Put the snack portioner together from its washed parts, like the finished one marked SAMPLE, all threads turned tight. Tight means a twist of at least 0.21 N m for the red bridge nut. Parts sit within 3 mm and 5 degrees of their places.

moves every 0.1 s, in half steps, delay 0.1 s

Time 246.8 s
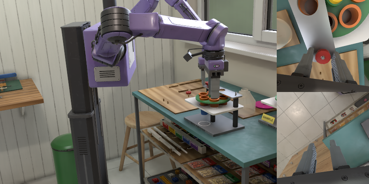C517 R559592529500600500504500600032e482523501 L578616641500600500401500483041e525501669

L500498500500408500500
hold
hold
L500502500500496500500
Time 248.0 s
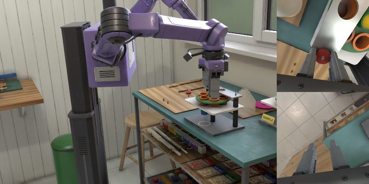C517 R559592529500600500504500600032e481523501 L578615641500600500421500439031e523501664

L498500501500606500500
L498500501500628500500
L498500501498634501500
L498500501498636501500e531510567
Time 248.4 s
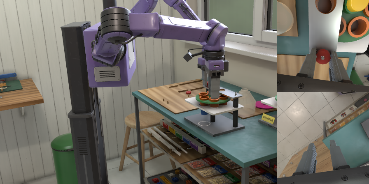C517 R559592529500600500504500600032e481523501 L578615641500600501400500501031e527501672

L498500501498636501500
L500500500498638501500
L500500500498638501500
L500500500498636501500e531528567
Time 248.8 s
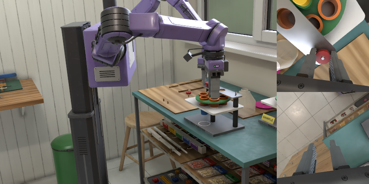C517 R559592529500600500504500600032e481523501 L578616641500600500425500566031e532504682

L500500500498636501500
L500500500498636501500
L500500500500636500500e527540562
L500500500500636500500
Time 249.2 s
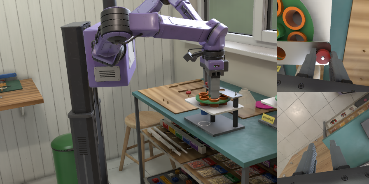C517 R559592529500600500504500600032e481523501 L578616641500600500495500600031e536509693

L500500500500636500500
L500500500498636501500e522546551
L500500500498636501500
L500500500498636501500e518550546
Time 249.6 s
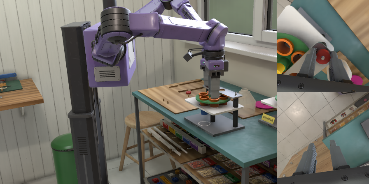C517 R559592529500600500504500600032e481523501 L578616641500600500575500566031e540516702

L500500500498638501500
L500500500498638501500e514550539
L500500500498636501500
L500500500498636501500e511548532
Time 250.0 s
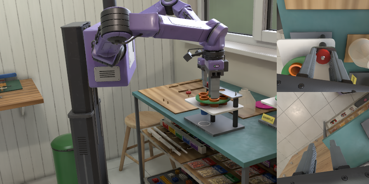C517 R559592529500600500504500600032e481523501 L578616641500600500600500502030e542524708

L500500500498636501500
L500500500500638500500e509546526
L500498500500638500500
L500498500500638500500
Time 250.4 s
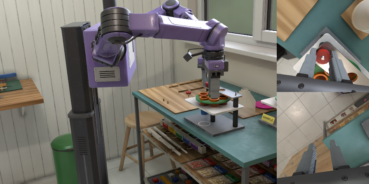C517 R559592529500600500504500600032e481523501 L578616641500600500564500423030e544532712

L500498500500636500500e506542518
L500498500500636500500
L500498500498636501500
L498498501498638501500e503542515
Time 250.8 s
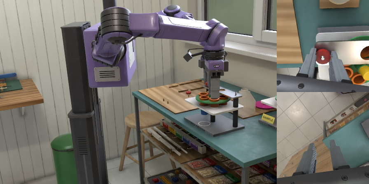C517 R560592529500600500504500600032e481523501 L578616641500600500500500400030e545538715

L498498501500638500500
L498498501500638500500
L498498501498636501500e501536509
L498498501498636501500
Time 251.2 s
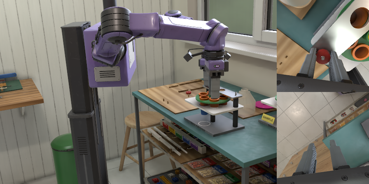C517 R560592529500600500504500600032e481523501 L578616641500600500428500431030e545545717

L498498501498612501511
L500498500498572501500
hold
L500502500
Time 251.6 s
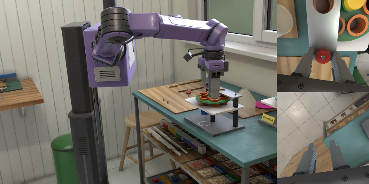C517 R559592529500600500504500600032e482523501 L578615641500600500401500483041e545548717

L500500500500480500500e500500500
L500500500500438500500
L498500501500400500500e499478496
L498500501500380500500
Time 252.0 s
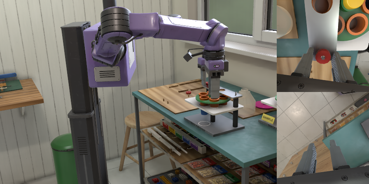C517 R560592529500600500504500600032e482523501 L578616641500600500406500466041e545546717

L500500500500374500500e498468494
L500500500502372499500
L500500500502372499500e499468488
L500500500500372500500
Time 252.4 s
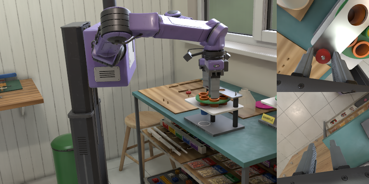C517 R559592529500600500504500600032e481523501 L578616641500600500461500408041e545541716

L500498500500372500500
L500498500500372500500e496466488
L500498500501372502500
L498500501500372500500
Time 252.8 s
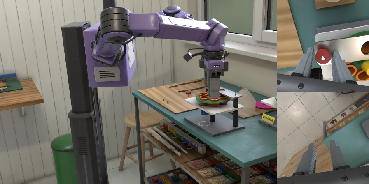C517 R559592529500600500504500600032e481523501 L578616641500600500525500403041e544535714

L500500500500372500500e495466484
L500500500500372500500
L500500500500394500500
L501500502500434500500
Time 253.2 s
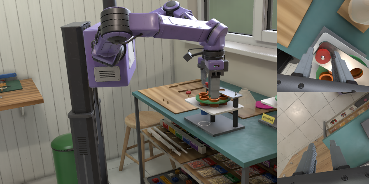C517 R559592529500600500504500600032e482523501 L578616641500600500588500452041e543529711

hold
hold
hold
hold
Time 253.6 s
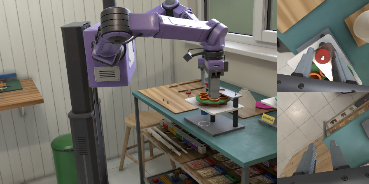C517 R559592529500600500504500600032e482523501 L578616641500600500593500464041e543527710

L500500500500500500460
hold
hold
L500500500
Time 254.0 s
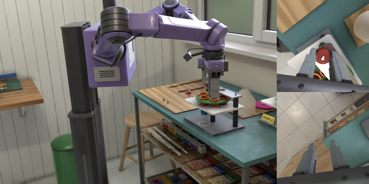C517 R559592529500600500504500600032e482523501 L578616641500600500593500464031e543527710

L500500500500508500500
L500500500500542500500
L500500500500582500500e505526514
L500500500500612500500
L500500500500620500500e507542520
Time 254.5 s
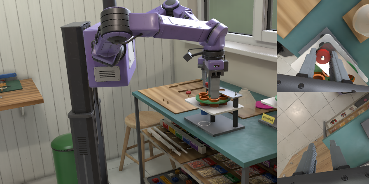C517 R559592529500600500504500600032e481523501 L578616641500600500580500440031e543530712

L500500500500600500500
L498500501500574500500
L498500501500554500500
L498500501500546500500
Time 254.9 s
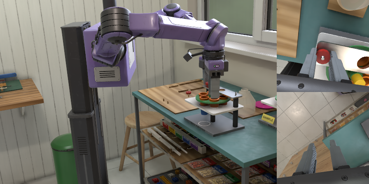C517 R559592529500600500504500600032e481523501 L578616641500600500536500407029e544535714

L500500500500486500500
hold
hold
hold
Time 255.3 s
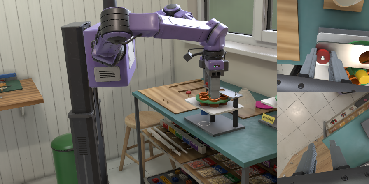C517 R559592529500600500504500600032e481523501 L578616641500600500536500407029e544534713

hold
L500500500500496500512
hold
hold
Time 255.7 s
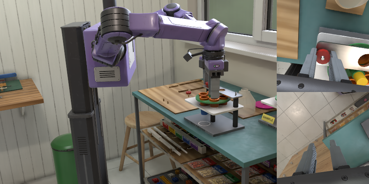C517 R559592529500600500504500600032e481523501 L578616641500600500538500408041e544534713

hold
hold
hold
L498476504e496496508
L498456514500500500505
